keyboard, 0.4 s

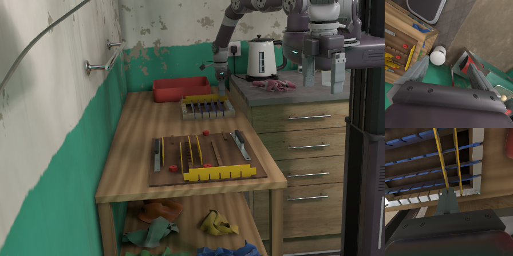R 113 508 2141, 0 100 -1, -6 1 100, 2. L 307 253 1096, 0 100 0, 41 0 -91, 94. Base. Camera 571, -2 30 95, 100 6 0

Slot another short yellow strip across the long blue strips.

R> f19 x2
